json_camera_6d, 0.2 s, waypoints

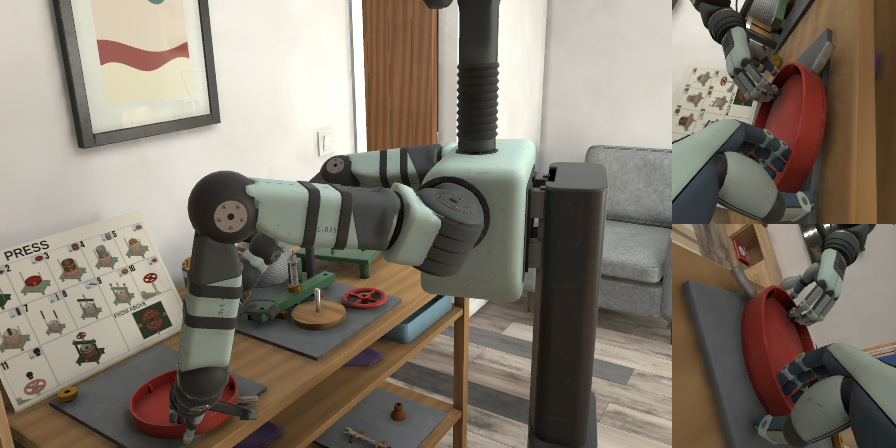R -248 288 1187, -25 95 20, -24 13 -96, 32, tips 12 18 105, 18 62 105, 4 62 105, -10 62 102. L -249 342 1015, -26 89 38, 23 44 -87, 32, tips 12 -17 105, 18 -62 106, 3 -62 105, -11 -62 102. Base. Camera 643, -5 -95 -30
{"right": {"position": [-0.248, 0.288, 1.187], "rotation": [0.937, 0.289, -0.198, -0.245, 0.134, -0.960], "gripper": 0.032, "thumb": [0.012, 0.018, 0.105], "index": [0.018, 0.062, 0.105], "middle": [0.004, 0.062, 0.105], "ring": [-0.010, 0.062, 0.102]}, "left": {"position": [-0.249, 0.342, 1.015], "rotation": [0.939, 0.134, 0.318, 0.231, 0.442, -0.867], "gripper": 0.032, "thumb": [0.012, -0.017, 0.105], "index": [0.018, -0.062, 0.106], "middle": [0.003, -0.062, 0.105], "ring": [-0.011, -0.062, 0.102]}, "base": [0.000, 0.000, 0.000]}

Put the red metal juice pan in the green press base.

{"right": {"position": [-0.248, 0.288, 1.188], "rotation": [0.937, 0.289, -0.199, -0.245, 0.134, -0.960], "gripper": 0.023, "thumb": [0.013, 0.023, 0.105], "index": [0.018, 0.058, 0.105], "middle": [0.004, 0.057, 0.105], "ring": [-0.010, 0.057, 0.102]}, "left": {"position": [-0.249, 0.342, 1.015], "rotation": [0.939, 0.133, 0.318, 0.231, 0.442, -0.867], "gripper": 0.022, "thumb": [0.012, -0.023, 0.105], "index": [0.018, -0.056, 0.106], "middle": [0.003, -0.057, 0.105], "ring": [-0.011, -0.057, 0.102]}, "base": [0.000, 0.000, 0.000]}
